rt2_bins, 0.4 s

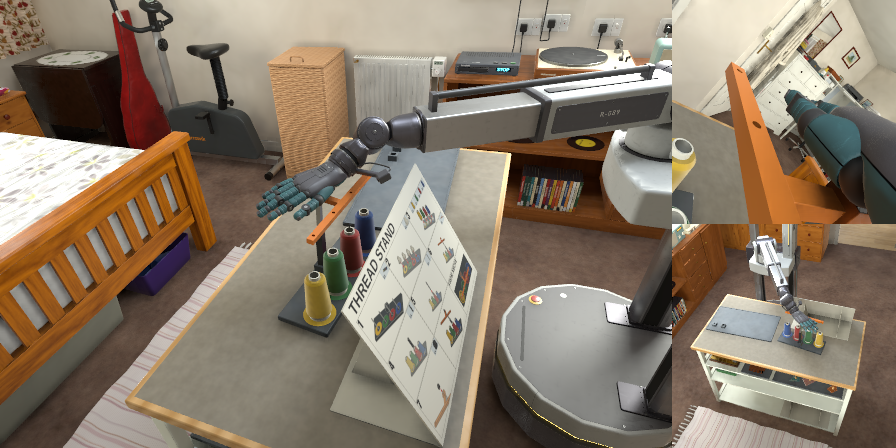R 756 521 181, 29 33 -90, 48 76 44, 26, tips 54 104 74, 27 141 92, 4 150 97, -17 141 93, -40 120 81. Base. Camera 406 1158 703, 32 -74 -59, -93 -35 -8

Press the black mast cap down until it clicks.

0 129 128 121 128 128 128 184 127 128 129 128 128 128 128 128 128 128 128 128 128 128 128 128 128 128
